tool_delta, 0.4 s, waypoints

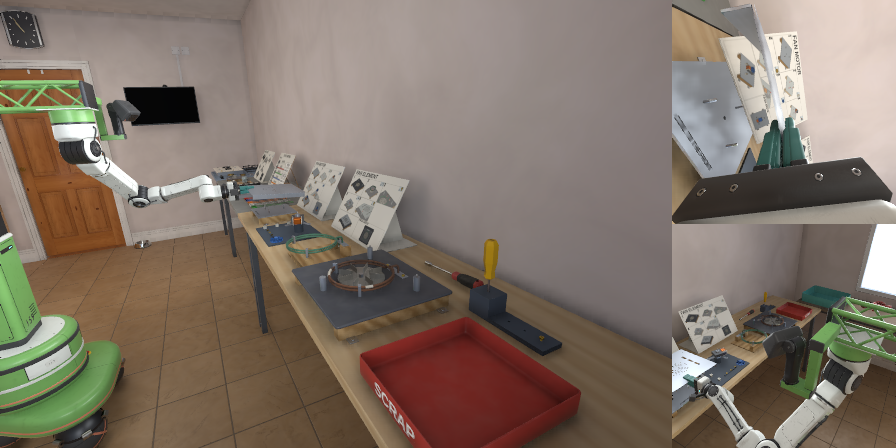R -466 307 1733, 93 0 38, 0 -100 -1, 7. Base. Camera 479, -2 29 96, 100 5 0

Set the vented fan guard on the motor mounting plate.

R518423494498502499493
